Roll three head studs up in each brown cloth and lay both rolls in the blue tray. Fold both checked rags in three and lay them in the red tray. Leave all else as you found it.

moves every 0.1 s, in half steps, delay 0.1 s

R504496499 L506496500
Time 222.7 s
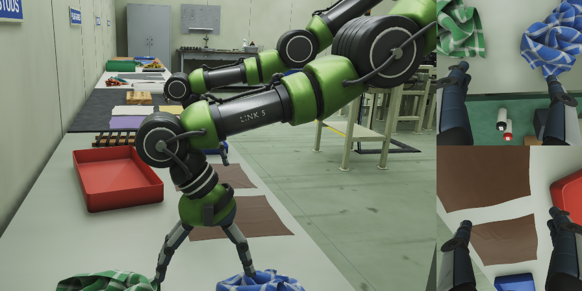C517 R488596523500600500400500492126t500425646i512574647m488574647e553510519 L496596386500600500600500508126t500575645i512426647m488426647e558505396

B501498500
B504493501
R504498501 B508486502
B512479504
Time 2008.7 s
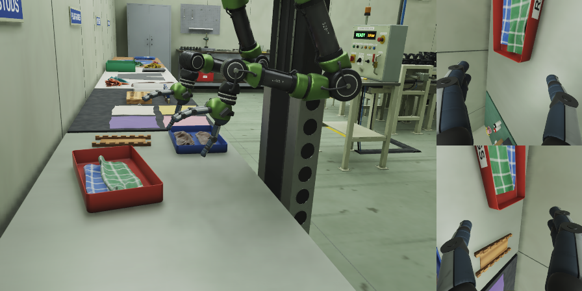C517 R443577606429561466445421473126t500425645i512574647m488574646e538536677 L480577528429562466556579526126t500575645i512426646m488426647e595537552

hold
hold
hold
hold
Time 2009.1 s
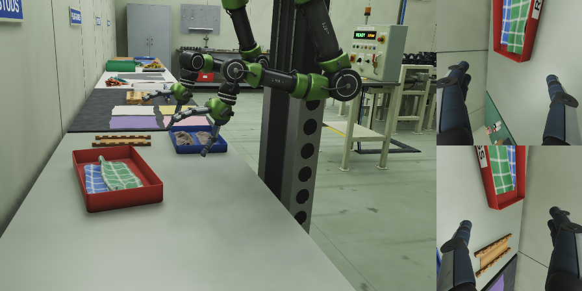C517 R443577606429561466445421473126t500425645i512574647m488574646e538536677 L480577528429562466556579526126t500575645i512426646m488426647e595537552

done
